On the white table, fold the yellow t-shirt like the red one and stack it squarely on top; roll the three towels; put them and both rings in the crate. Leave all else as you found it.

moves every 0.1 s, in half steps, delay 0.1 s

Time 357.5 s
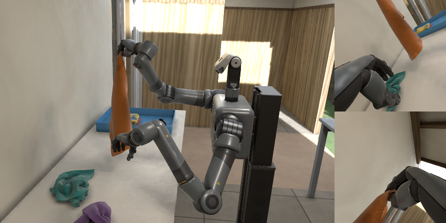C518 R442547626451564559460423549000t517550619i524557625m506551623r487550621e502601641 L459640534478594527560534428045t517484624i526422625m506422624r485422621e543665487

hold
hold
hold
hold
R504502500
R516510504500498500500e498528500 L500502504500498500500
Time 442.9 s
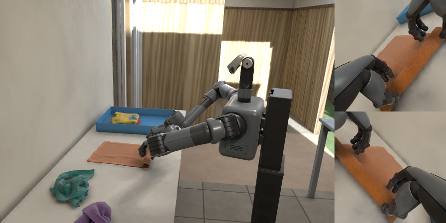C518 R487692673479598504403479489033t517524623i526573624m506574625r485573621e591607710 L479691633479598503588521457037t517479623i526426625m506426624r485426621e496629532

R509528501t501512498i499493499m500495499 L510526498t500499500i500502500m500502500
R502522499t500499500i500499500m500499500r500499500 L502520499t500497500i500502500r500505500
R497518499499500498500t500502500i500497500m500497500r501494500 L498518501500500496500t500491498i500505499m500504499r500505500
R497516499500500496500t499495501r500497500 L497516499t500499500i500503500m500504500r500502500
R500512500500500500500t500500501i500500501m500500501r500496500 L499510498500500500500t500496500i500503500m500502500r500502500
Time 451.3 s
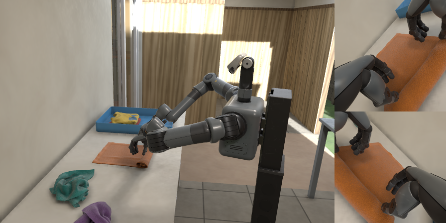C518 R474687675497600500401497489032t517523624i526571625m506571625r485571621e575595703 L467686635497600501590503456032t517477624i526429625m506429624r485429621e495625532

R545498493501500514500t500498500i500502500r500502500 L543496494501500514500t500502500m500498500r500499500
R543498494501500514500i500501500 L544498491503500514500t500501500i500499500
R533498496502500510500 L534498493502500510500
R516500498
hold
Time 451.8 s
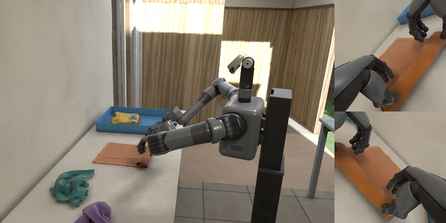C518 R485686674485599502402485490035t517521624i526573625m506572625r485573621e590602710 L477685633485599503589515456036t517479624i526427625m506427625r485427621e495627531

hold
L500500500
hold
R502498499
L502498499
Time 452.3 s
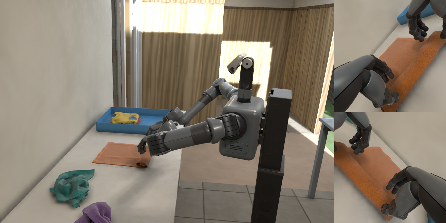C518 R485686674485599502402485490035t517521624i526573625m506572625r485573621e590602710 L478685633485599503589515456036t517479624i526427625m506427625r485427621e495627531

hold
L500500500
hold
hold
R502510499502498510500 L504512499502498510500
R503522497504496520500 L507522497503496518500
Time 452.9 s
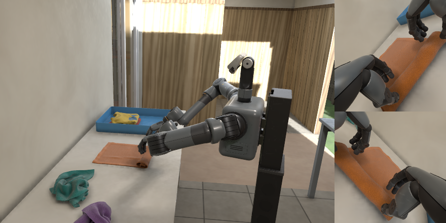C518 R485686674485599502402485489035t517521624i526573625m506572625r485573621e590602710 L478685633485599503589515456036t517479624i526427625m506427625r485427621e495627531

R506528498504496522500 L511526496503496523500
R504528499504496522500 L509526496503496523500e504518511
R503528497503496523500 L509528494503496523500
R503528497502496521500i500499500r500499500e526562496 L506526493504498520500i500501500m500501500
R502524499503498512500 L507524495
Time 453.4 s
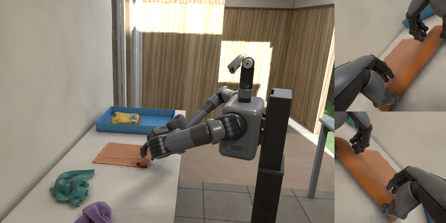C518 R485692673466594505407467485035t517521624i526573625m506572625r485573621e597618711 L479691632466594504586533460036t516479624i526427625m506427625r485427621e497632534

R501520497501500502500t500501500m500499500 L502520499t500499500m500500501r500501500
R499518498 L498518501499498498500m500501500
R497516499499500498500t500503500i500498500m500498500r500498500 L498516501499500496500t500497500i500502500m500503500r500502500
R498510501500498500500t500505499i500497499m500498499r501493500 L500510500500500500500t501495499i500503499m500502499r501506500
R498506501501498504500t501511498i499494499m500497499 L497508499500500506500t501489498i499507499m500504499
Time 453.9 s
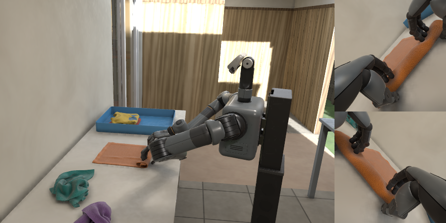C518 R485697672462592505408463485034t517522624i526572625m506572625r485572621e598624710 L480696632462592505585537461034t516478624i526428625m506428625r485428621e498636535

R496506501501500508500t502518496i499489498m500494499 L496506500501500508500t502482495i499511497m500506498r500505499
R497504503502500510500t502517495i499489498m500495499 L496504500502500510500t502483495i499511497
R499504503502500510500t503523492i499485496m500492498r500497500 L498502501502500510500t502480493i499514496m500508498r500503500
R500504500503500512500t502521491i499484495m500491497r500496500 L500502500500500511500t502483493i499513496m500508498r500503500
R500504500501500514500t501516493 L499504498501500513500t502485494i499512497m500507498r500503500
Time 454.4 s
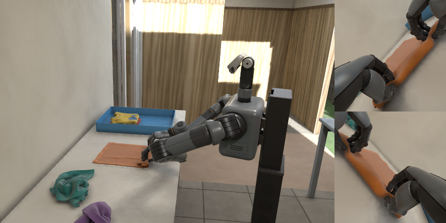C518 R484698673455589506411457484008t519540620i525564623m506566624r486565621e601630709 L479697632455589506581543462005t518458619i525439622m506434623r486435621e498637535

R500504500501500514500t501514494m500492498r500497500 L497504499501500514500i499512496m500507498r500504500
R498504501501500514500t501513495i499486496r500497500 L497504499502500516500i499513496r500504500e503504512
R498506501502500516500t501515493i499485495m500492497 L497506499503500518500t501486494m500507499r500504500
R501506502504500520500t501515493i499484495m500491497r500497499e529554476 L497504499502500521500t501487495i499513496
R501508504504500520500t501514494i499485495r500497499 L497504499501500519500t501488495r500502500
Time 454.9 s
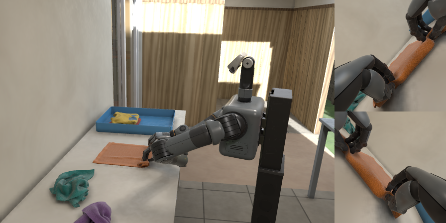C518 R483698672443582507418445483004t519543619i525563624m506563624r486560622e608642705 L478697632443582508574555462001t518456619i525440623m506439623r486440621e499639538

R500508504503500512500t500512496i499486496m500492498 L496502500501500513500t501490497i499511497r500502500
R499504503t500510496i499487496r500498500 L497504499t500493498i499510497m500504499r500502500
Rt500508498i499488497m500493498r500498500 Lt500496499i499508498m500503499r500502500
Rt500511496i499487496m500492497r500498500 Lt500494498i499510497m500504499r500502500
Rt501520490i498481493m500489495r500498500 Lt502484492i499516494m500507497
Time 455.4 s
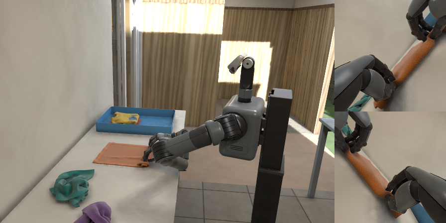C518 R483698673435576508424437482003t519542620i525562625m506562625r487557621e611648701 L478697632435576509569563463000t518457620i525440624m506441624r487444621e500640540

Rt502522489i498479492m500488495r500498500 Lt503478489i498519492m500509496
Rt502522489 Lr500501500
R500502500t502522489 L497502499499498498500t503478489
R504500499499500487500t502523489m500488495r500498499 L502498499499498487500i498519492r500501500
R507498497497500475500t502524488i498479491 L507496497497500475500t503478488i498520492r500501500e493484488
R511496496496500469500 L511496496496500469500m500509496
R514496497496500467500m500488495r500498500 L514494497496500467500r500501500
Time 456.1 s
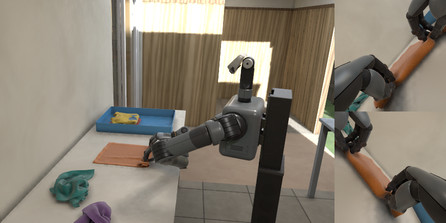C518 R484697672442581507419444483002t519543621i525562625m506561625r487556621e609643704 L479697632442581507574556463000t518456620i525440624m506441624r487445621e499639538

R514496499496500467500i498478492 L514494499496500467500t503477488r500501500
R514494499496500467500 L514492497496500469500i498520492m500509497
R517488500496502467500t502525487i498478491r500498500 L516488498496500469500r500501500
R520482496496502467500t502526487i498478491m500488495 L518482497496500469500t503476488i498521492e493478488
R522480496496500469500 L520478496495500470500i498521491m500509496r500501500
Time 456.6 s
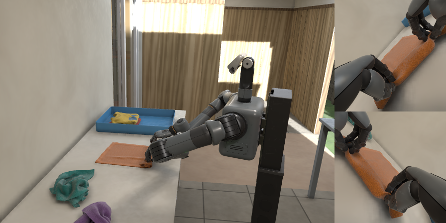C518 R489696672468595504406469484002t519542621i525561625m506560625r487554621e599620711 L484695631469595504587530461000t518456620i525441625m506443624r487446621e498636533

R519478494496500469500t502527486 L520478496495500470500t503475487m500509496r500502500
R507482497495500472500m500488495r500498499 L508482499495500472500
R493488498496500474500 L492486501497500475500t503474487
R485492500496500474500t503528486e446440483 L484490502497500475500
R483490500496500474500i498479491r500499500 L484492502497500475500i498521491
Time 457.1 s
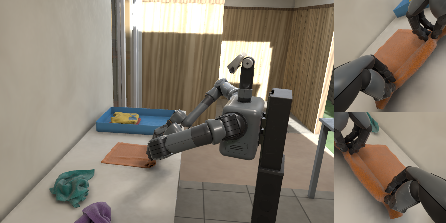C518 R493692671494600501401494485002t519541622i525559625m506558625r487553621e591602710 L488690630495600500592505460000t518457621i525441625m506443624r487448621e496631531

R483488500496502474500 L486490501497500475500m500510496
R487490499497502475500t503529485i498479491 L486490501497500475500
R491492499498500484500 L490494502499500486500i498522491r500501500
L496498501500500496500t504473486
hold
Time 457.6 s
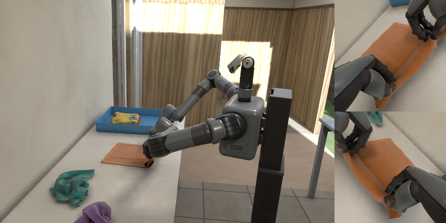C518 R490690672515599498402515485002t519540622i525559625m506558625r487552621e578589704 L484689631515599498591485460000t518457622i525442625m506444624r487449621e496628530

R503500501r500499500 Li498522490m500510495
hold
Lt504472485
L499500498
R499500498 L499500498
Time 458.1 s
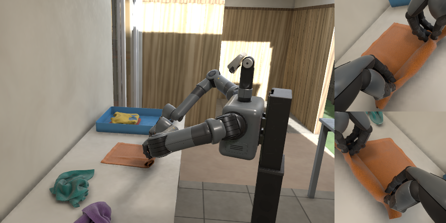C518 R490690672516599498402515485002t519540622i525559625m506558625r487552621e577589703 L485688631515599498590485460000t518457622i524442625m506444624r487449621e496628530

hold
R500500500 L500500500
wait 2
R500500500
R494500502500500496500 L494500502500500494500
R484502504499500486500e463482476 L484502502499500486500
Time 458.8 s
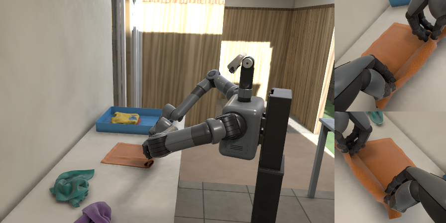C518 R490690672516599498402515485002t519540622i525559625m506558625r487552621e577589703 L484689631515599498590485460000t518457622i524442625m506444624r487449621e496628530

R474502504497500477500 L475502503496500478500e496488510
R470502501497500475500 L471502503497500475500e495488515
R473502502497500475500i498479491m500489495 L472502505497498475500e497492514
R476502505497500475500 L474502504497498475500
R474502504496500474500t503530485 L474502506497500475500
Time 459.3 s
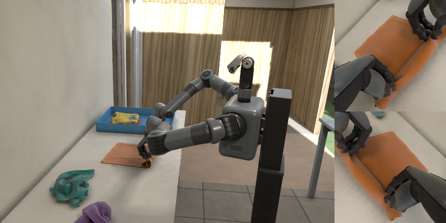C518 R484690673533594496407532485002t519540622i525558625m506557625r487552621e566589697 L479689631534594495586467461000t518457622i524442625m506444624r487449621e495626533

R474508504495500472500 L472508505498500473500
R471512503496500469500m500489495 L471512503497500471500
R472514505496500469500t503531484r500499500 L471514503496500469500
R475512503497500482500t502529486i498481492m500490495 L474510506496500480500t503474487i498520491m500509496
R480508504501500504500t500517493i499488496m500495497r500503500 L478506504500500504500t501486494i499513495m500505498r500497500
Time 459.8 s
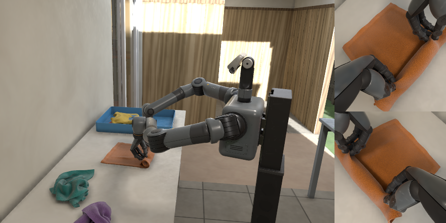C518 R478692674557582493418555483002t519539623i524558625m506557625r487552621e551601687 L473691633557582493574445462000t518457622i524442625m506444624r487449621e495627541

R485502506503500518500t499500499i500499499m500502499r499508500 L486502503503500518500t500503500i500502498m500498500r499492500
R491498504504500520500t498493501i500504500m500505500e515484516 L492502501504500520500t499510502i500496500m500495501r499489500
R493498503502502516500t498493501r499507500e511484513 L494502500502500516500t499510502i500497499r499492500
R492500501503502512500t498491501i501506500m500505500r499506500e507486508 L494502500501500513500t499513502i501494500m500493500r499493500
R493504503502500510500t499493500r499505500e506488504 L492502501502500510500t500506500i500496500m500496500r500497500
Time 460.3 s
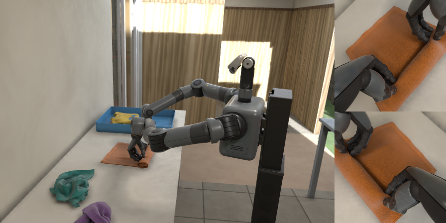C518 R474693674549587493413547484011t517534623i525561625m506561625r486559621e552601688 L468692633549587494579453462009t517465623i525440625m506440625r486440621e495627541

R494502500502500510500i500504500m500504500r500505500e509494507 L492502501502500510500t500505500i500495500m500495500r500496500
R494500500503500512500i500503500m500503500r500504500 L494500500501500513500r500497500
R492500501502500516500 L494498502502500516500t500502500m500497500r500497500
R491498504502500521500t500499500i500502500m500502500r500502500 L493500503504500520500t500502500i500498500m500498500r500497500
R491498504502500521500 L490502502504500520500e498494490
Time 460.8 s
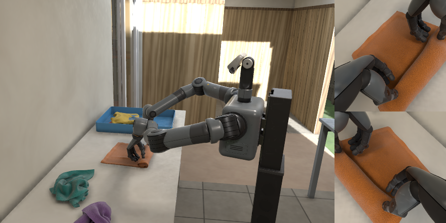C518 R471694675539592495409537484023t516527623i525566625m506566624r486567621e554599690 L466693634538592495584463461023t517473624i525434624m506434625r486434621e495627539

R491500504504500520500t500498500i500502500m500502500r500502500 L489500500502500521500t500502500i500498500m500498500r500498500
R490502502504500520500e508482503 L490498502501500519500
R492496501503500518500t500498500r500502500 L494498500502500516500t500502500i500498500r500499500
R496486501502500516500i500501500m500501500 L498488501504500516500r500499500
R500478500501500514500 L500480500504500516500m500499500
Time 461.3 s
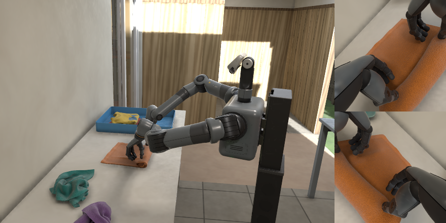C518 R468694676521598498403520485027t516525623i525569625m506569624r485569621e557594692 L463693634521598497589479461027t517475624i525431624m506431625r485431621e495627537

R502476499501500514500 L502476499501500514500
R502478499501500514500t500499500i500501500m500501500 L502476499501500513500t500501500r500499500
R501478502501500513500 L500476500501500514500
R500478500501500513500i500501500m500501500r500501500 L500478500501500514500t500501500i500499500m500499500
R500478500503500514500 L500478500501500514500
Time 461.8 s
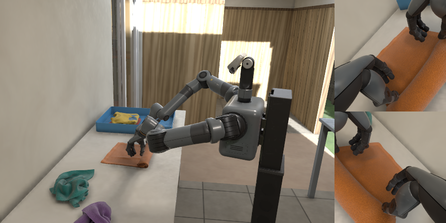C518 R468688676508600499401508485030t516524623i526570625m506570625r485570621e562588694 L462687635508600499591493460030t517476624i526430624m506430625r485430621e495625535

R508482499503500514500t501499500i500501500m500501500r500501500 L508482499501500513500t500501500i500499500m500499500r500499500
R523490497501500513500 L522490496502500510500
R535496495500500511500t500498500i500501500m500501500r500501500 L533496496502500510500t500502500i500499500m500499500r500499500
R536498494502500510500 L536498494500500511500
R536498494502500510500i500501500m500501500r500502500 L536498494502500510500i500499500m500499500r500499500e502502493
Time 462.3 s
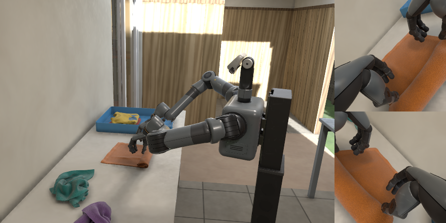C518 R471684675496600500401496485032t517523623i526571625m506571625r485571621e572591701 L466683634496600501592504460032t517477624i526429624m506429625r485429621e495625532

R536498494502500510500t500499500 L536498492502500510500i500499500e502502493
R536498494502500510500t500499500i500501500m500501500 L536498494502500510500t500501500i500499500m500499500r500498500e502504493
R537500496502500510500i500501500m500501500 L538500493500500511500i500499500e501506497
R529498497499500509500t500499500 L530498495501500508500
R514500499500500504500 L516500498
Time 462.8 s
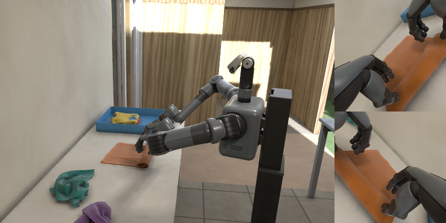C518 R481684673487599502402487485035t517521623i526572625m506572625r485573621e585599708 L475682632486599502591514461035t516479624i526428624m506428625r485427621e495626531

hold
hold
R500500500
R504506499500500506500 L503504501500500504500t500501500m500499500
R508518499502500516500 L506516500500500517500
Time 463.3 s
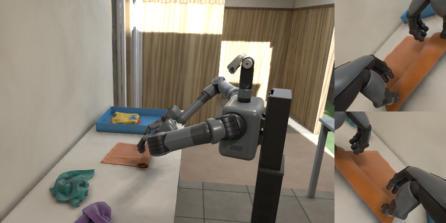C518 R482684673485599502402485485035t517521623i526573625m506573625r485573621e588600709 L477683632485599502591515461035t516479624i526427625m506427625r485427621e495627530

R512530502503500525500t500499500i500501500m500501500r500501499 L510528498501500525500i500499500
R512532502504500526500 L513534499504500526500
R513534499505498528500r500501500 L514534499505500528500m500499500r500499500
R512532497505498528500 L512532497503500529500
R513532499502500521500 L510530498502500521500m500500499r500500499e506518515
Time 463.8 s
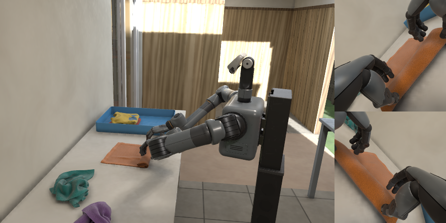C518 R484690673465593505407466484037t517520623i526574625m506574625r485574621e597617711 L479689632464593505586534461037t516480624i526426625m506426625r485426621e497633533

R507528502501500508500 L504524500502500506500m500501500r500501500
R501522502501500497500t500501500i500499500m500499500r500499500 L500520500500500496500t500499500i500501500r500501500
R496520500499500492500 L497522499499500492500m500501500
R496516500r500495500 L497518499i500500501r500504500
R497508499501500502500t501509499i500495499m500498499r501494500 L497510499501500502500t501494499i500503499m500502499r501506500
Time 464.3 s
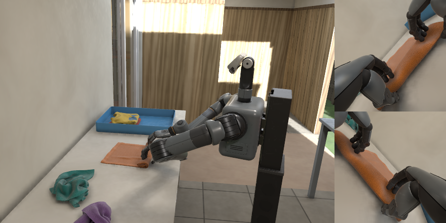C518 R485697673459591506410460484036t517521623i526573625m506573625r485573621e601627710 L480696632459591505583540462036t516479623i526427625m506427625r485427621e498637535

R498506501500500506500t502516497i499490498m500495499 L497508499500500506500t502487498i499507499m500504499
R496506501499500509500t503526492i499485496m500492498r500497500 L496508500499500509500t503477494i499513497m500508498
R496504501502500510500t503529489i499483495m500490497r500497500 L496504501500500511500t502479494i499513497r500502500
R500502500503500512500t502519492m500491498r500496500 L498502501503500512500t502477491i499517495m500510498r500503500
R499502498501500513500t501512496i499490498m500493499r500495500 L499504498503500512500m500509498r500504500
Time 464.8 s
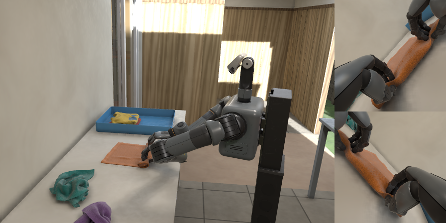C518 R484698673454589506412455484004t519543618i525561622m506566623r486567621e603632708 L479697632454588506581545462011t519460620i525434623m506432623r486433621e499638536

R498504501501500514500t501510497i499490498r500495500e520538486 L499504498501500513500t501486494m500509498r500504500
R497502499502500516500m500496500r500495499 L497504499500500515500t501486494i499514496m500509498r500504500
R498502501502500516500t500507498i499491498r500495499 L497504499502500516500t501487495r500504500
R498504501503500518500t500506499r500495499 L497504499503500518500t501485494i499515496m500510497e503506514
R498502501504500520500t500504499i499492498r500495500 L497504499502500521500t501485494r500503499
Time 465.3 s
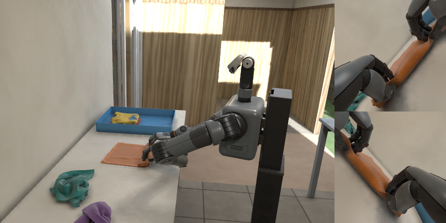C518 R484698673442581508419444483001t518544619i525561624m506561623r486562621e609643704 L478697632442581508574556463006t519458619i525436624m506435625r486438621e500640538

R501506502502500516500t500501500i499494498m500498500e526550468 L498504501500500517500t501487495i499514496r500503499
Rt499498501i500495499m500499500 L498504501501500508500t500489496i499513496m500508497r500503499
Rt499496502i500497500 L497502499t500492498i499511497r500503500
R498500501t499495502 Lt500494498i499509497m500507498
Rt500504499i500494498m500498500r500497499 Lt501486495i499514495m500509497
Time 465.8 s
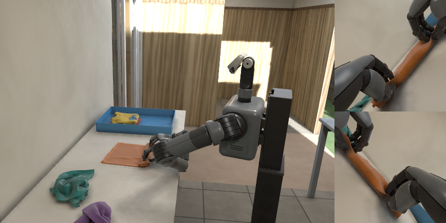C518 R483698673434574509426436482003t518541621i525560624m506560623r486558622e614653698 L478697632433574509567565463006t519459620i525437625m506436625r486440621e500641540

Rt502516493i499488495m500494498 Lt502478490i498519493m500512496r500502499
Rt503527487i499483493m500492497 Lt502477489
Rm500492497 Li498520492m500512495r500503499
Ri499483493r500498500 Lt502477488
Rt504526487i498482493m500492497r500497500 Lm500512495
R500498500499500496500i498481493 L499500498499500496500i498521492
R504494499497500488500t504527486i498480492r500497499 L506498498497500486500r500503500
